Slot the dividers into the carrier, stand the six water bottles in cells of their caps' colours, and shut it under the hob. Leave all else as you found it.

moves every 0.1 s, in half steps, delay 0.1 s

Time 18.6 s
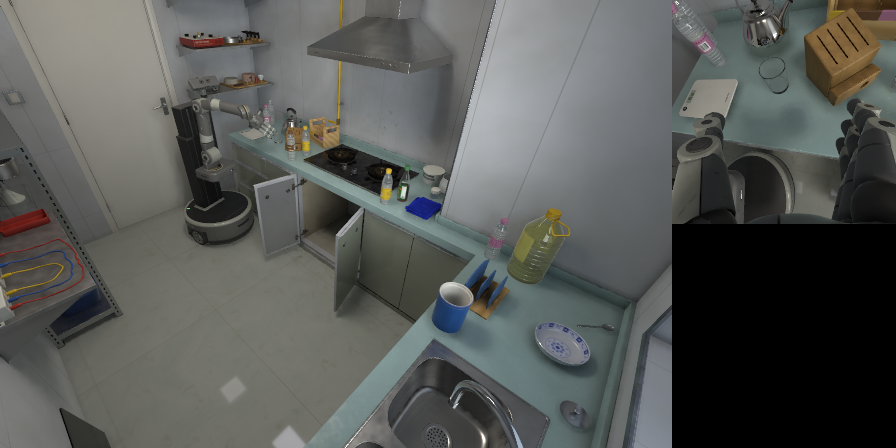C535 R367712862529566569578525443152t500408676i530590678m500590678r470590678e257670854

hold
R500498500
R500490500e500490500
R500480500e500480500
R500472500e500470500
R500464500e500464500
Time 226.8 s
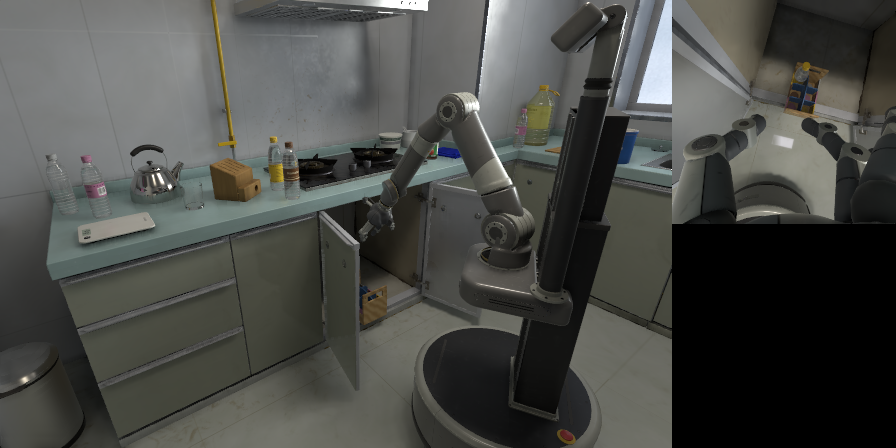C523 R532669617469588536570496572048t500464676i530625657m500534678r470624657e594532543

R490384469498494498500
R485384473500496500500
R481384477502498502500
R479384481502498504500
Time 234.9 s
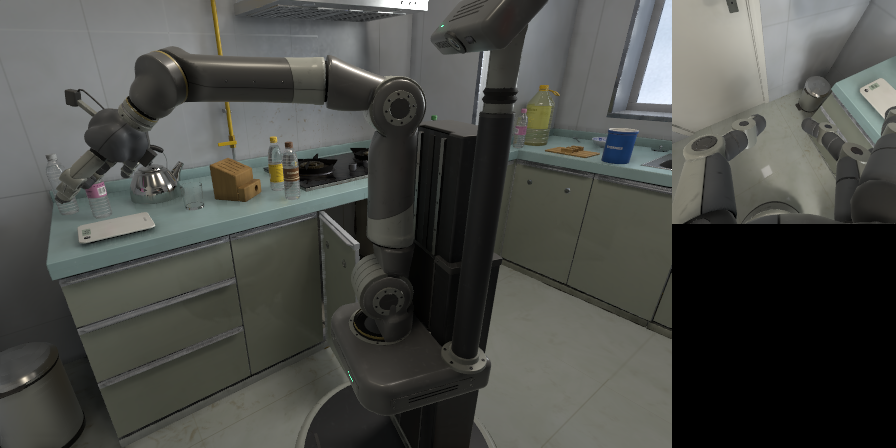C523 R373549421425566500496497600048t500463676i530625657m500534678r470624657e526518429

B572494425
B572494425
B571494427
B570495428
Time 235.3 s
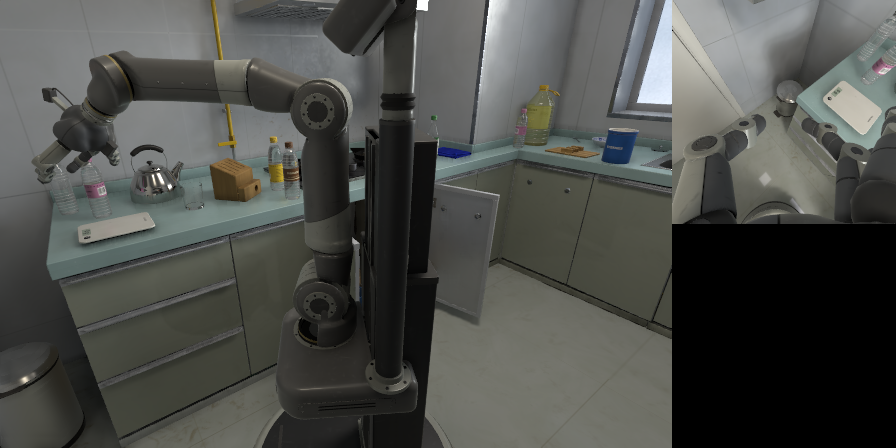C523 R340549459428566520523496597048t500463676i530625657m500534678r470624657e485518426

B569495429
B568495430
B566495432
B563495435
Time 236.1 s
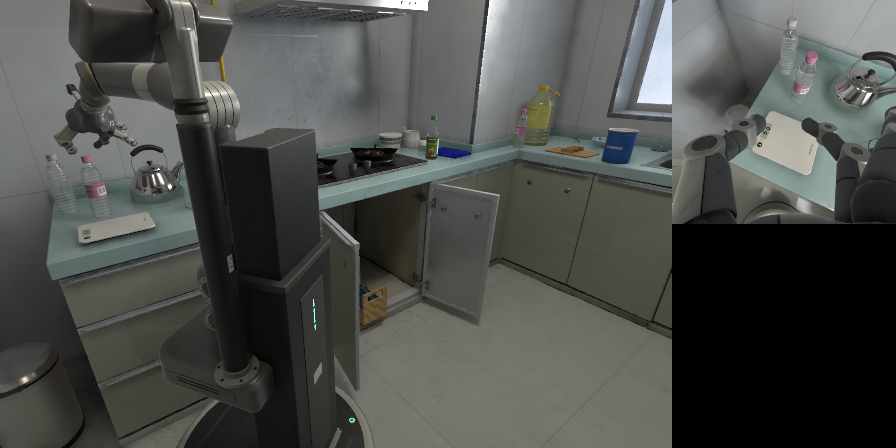C523 R311549532442566548561497579048t500463676i530625657m500534678r470624657e431518442

B547497455
B543497459
B539498464
R500498498 B534498471
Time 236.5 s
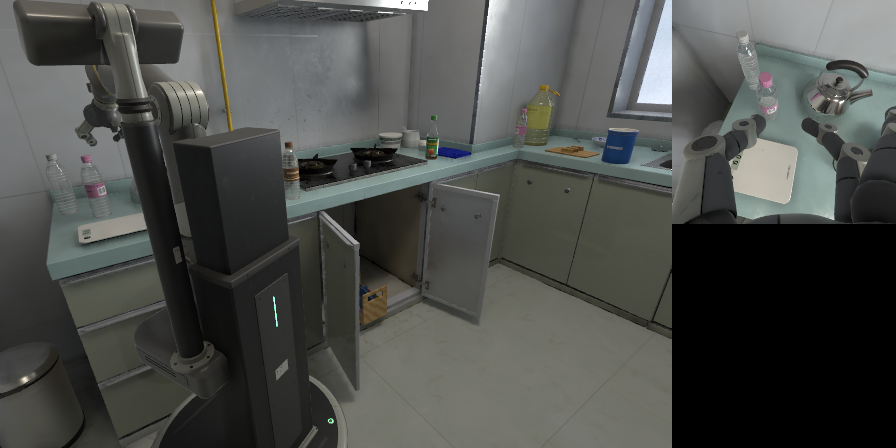C523 R310549557449566555571497570048t500463676i530625657m500534678r470624657e418518451

B529499475
B525499481
B520499485
R498500500 B515499489
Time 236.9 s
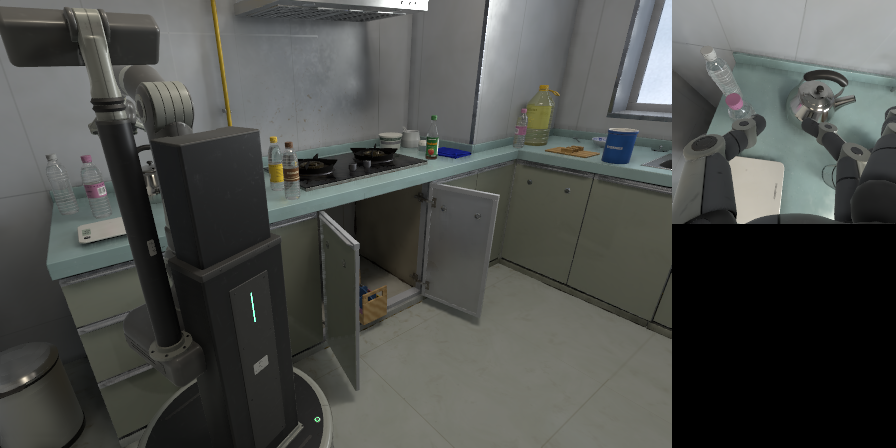C523 R309549574454566559577497563048t500463676i530625657m500534678r470624657e407518459

B510500493
hold
hold
hold
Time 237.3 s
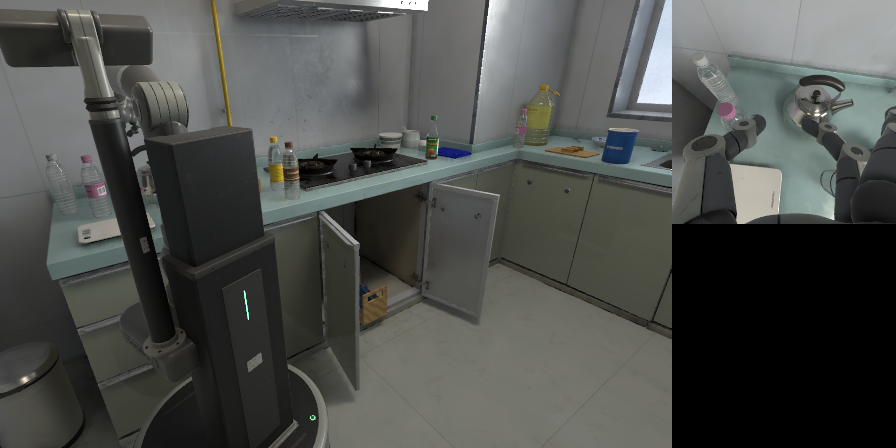C523 R308549578455566560578497562048t500463676i530625657m500534678r470624657e403518463

hold
hold
hold
hold
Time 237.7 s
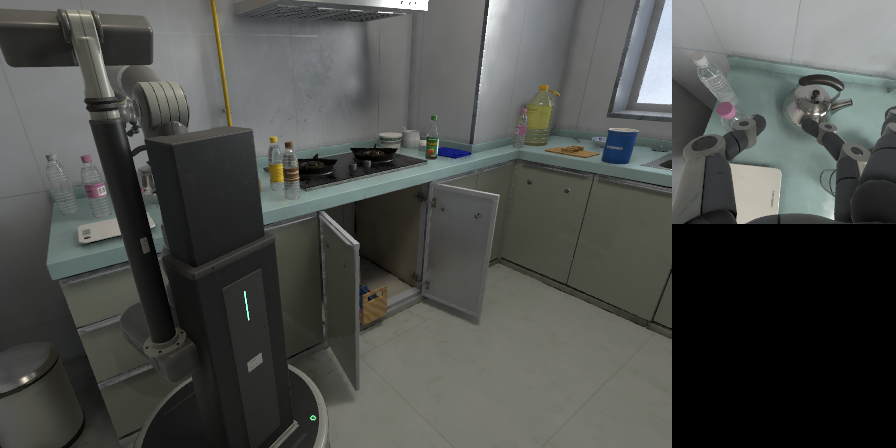C523 R308549578455566560578497562048t500463676i530625657m500534678r470624657e403518463

hold
hold
R476496497500496500500
R450490493500492500500
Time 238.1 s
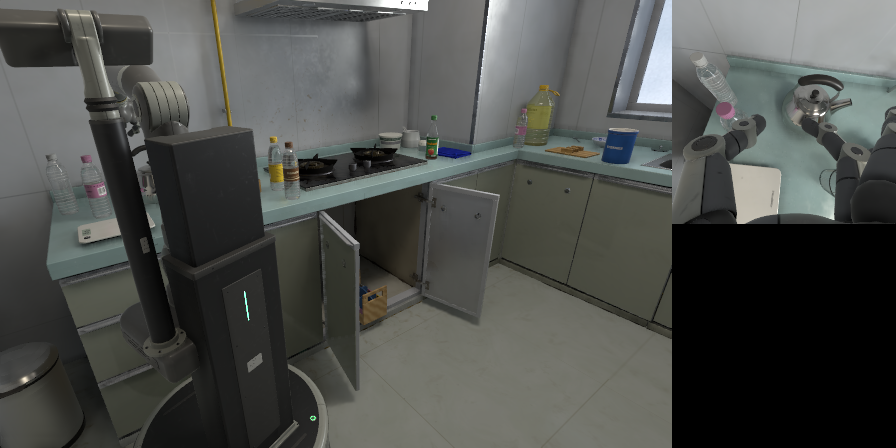C523 R307548578455566560578497563048t500463676i530625657m500534678r470624657e402518463

R420486490500490500500
R403482487502488502500
R389488486502486502500
R382494488502484502500
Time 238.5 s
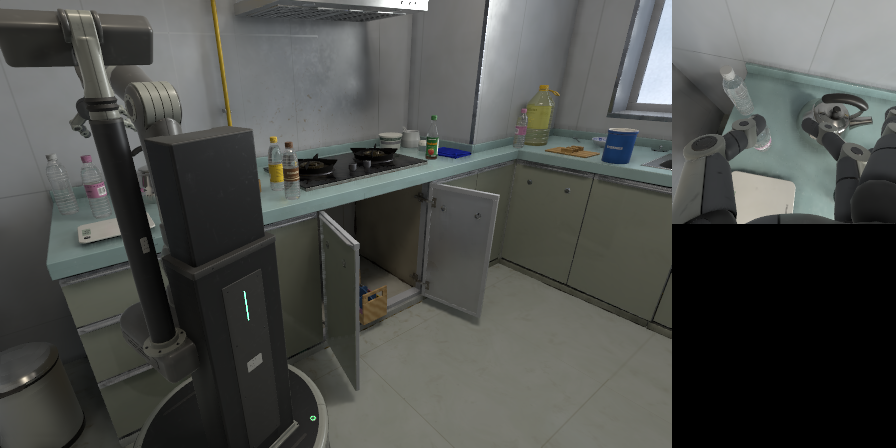C523 R286545575449566555572497570048t500463676i530625657m500534678r470624657e393518472

R380502490502484502500
R382508492502486502500
R388512492502488504500
R400514495502490504500
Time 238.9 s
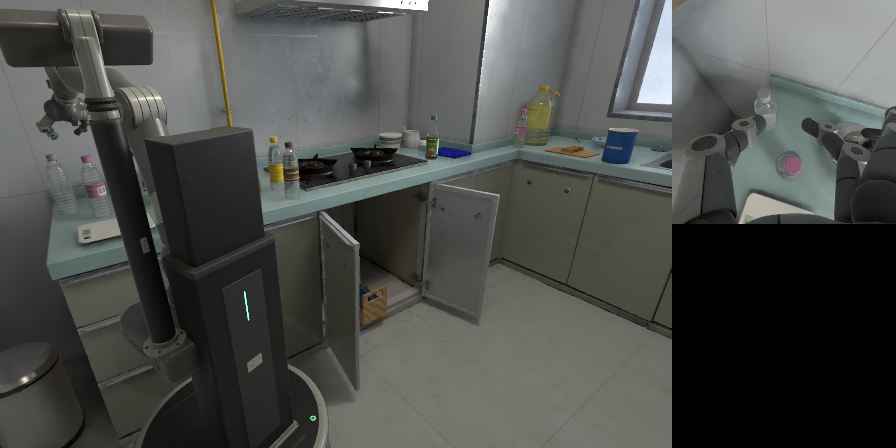C523 R259547573443565550564497577048t500463676i530625657m500534678r470624657e378522482

R430520502502494502500
R460526508502496502500
R486518507
hold
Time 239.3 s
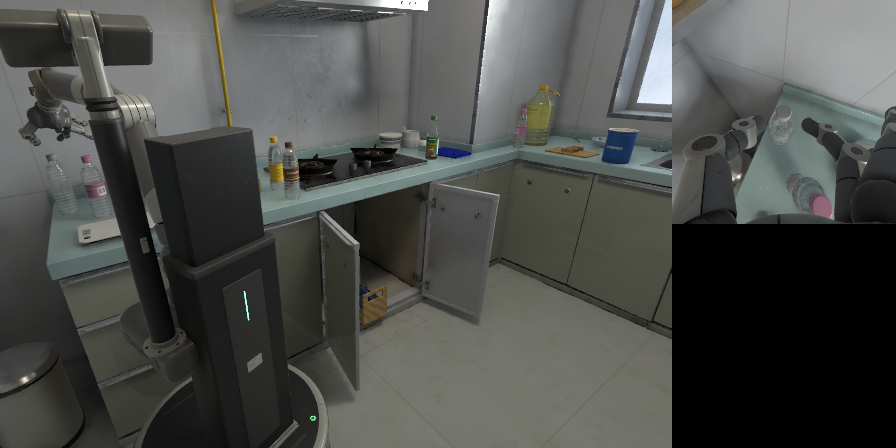C523 R249551574441565549561496579048t500463676i530625657m500534678r470624657e371525486

hold
hold
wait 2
R489514509
R479530517
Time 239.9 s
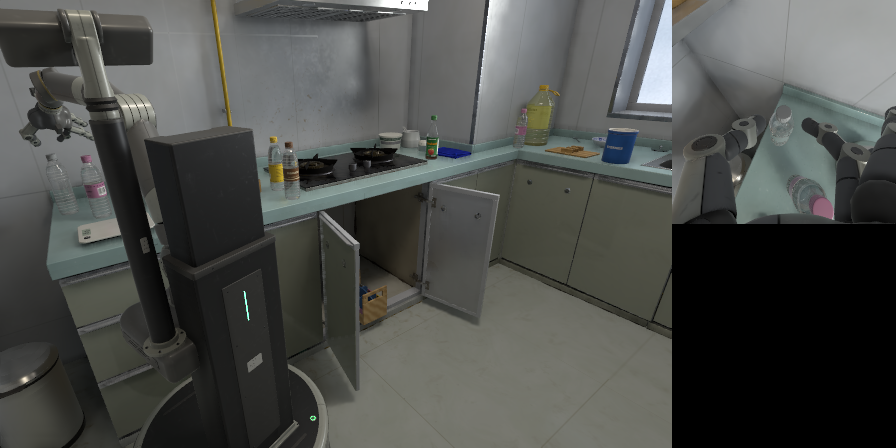C523 R249551574441564549561496579048t500463676i530625657m500534678r470624657e370525487

R475542523
R475542521
R479536517
R483532513
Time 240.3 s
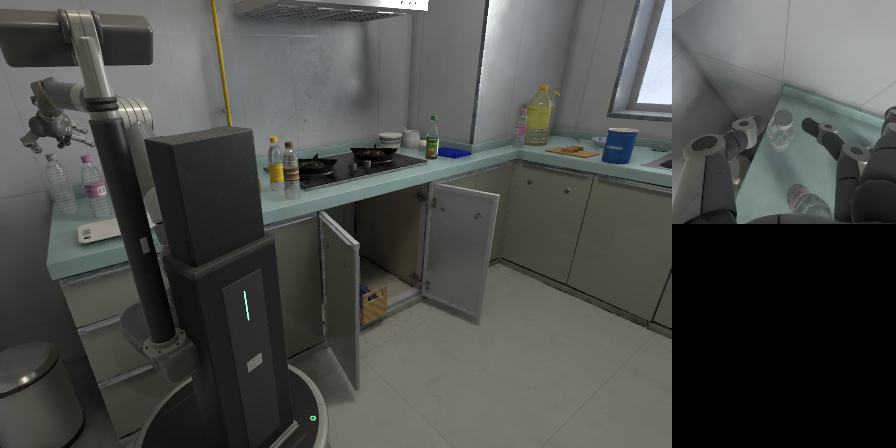C523 R243560578441564549561497579048t500463676i530625657m500534678r470624657e365528491

R487528511500502500500
R489524511
R494514506
hold
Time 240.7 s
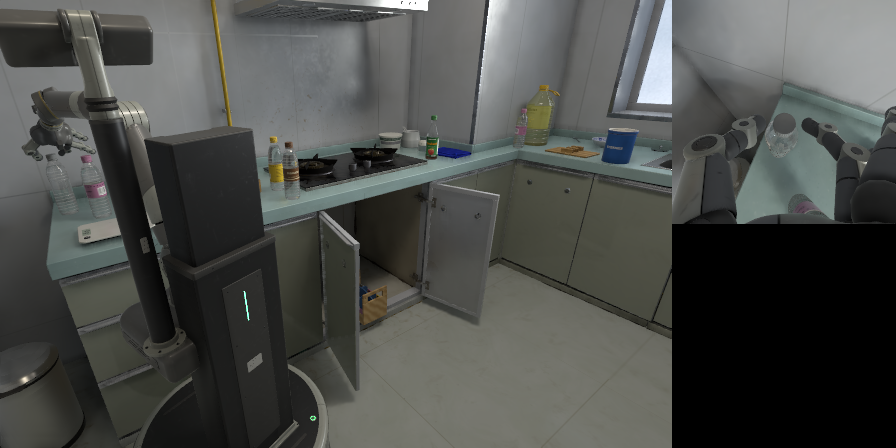C523 R240566581441564549562496578048t500463676i530625657m500534678r470624657e363529492

hold
Rt500504500m500496500
Rt500505500m500495500
Rm500495500
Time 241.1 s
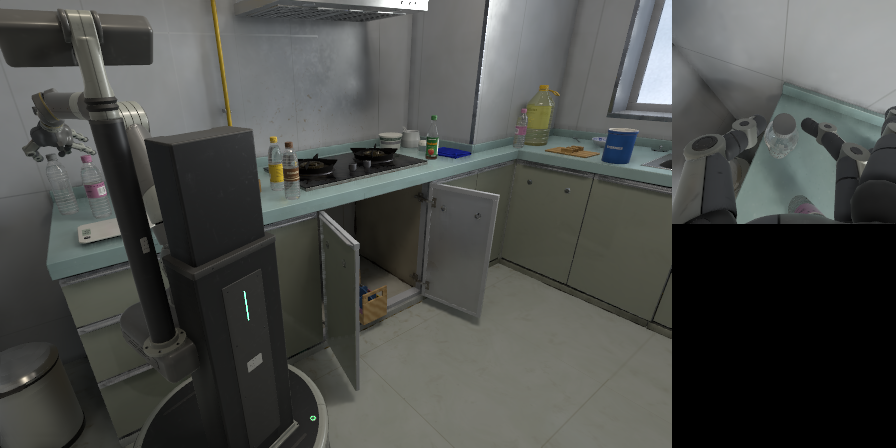C523 R240566581441564549562496578042t500466676i530625657m500532678r470624657e363529492

Rt500504500m500495500
Rt500504500m500495500
Rt500504500m500495500
Rt500504500m500495500
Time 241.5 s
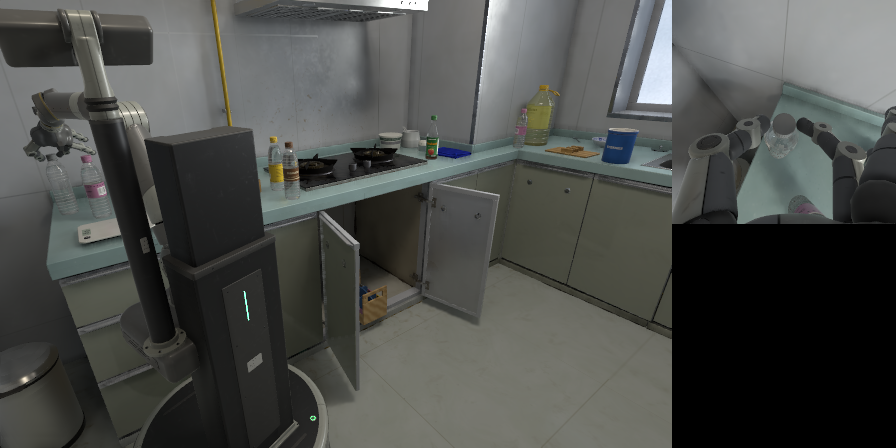C523 R240566581441564549562496578033t500470676i530625657m500526678r470624657e363529492

Rt500504500m500495500
Rt500504500m500501500
Rt500503499m500494498
Rt500512496i500494505m500478492r500496503
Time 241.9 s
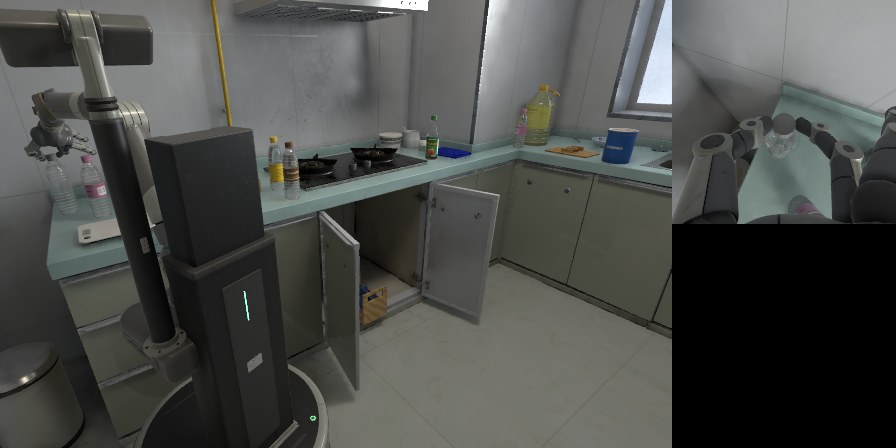C523 R240566581441564549562496578028t500474676i530625657m500525678r470624657e363529492

Rt500521492i500493506m500465484r500494505
Rt500524490i500492506m500462481r500492506
R500496500t500525490i500492506r500492506
R500490498i500492506r500492506
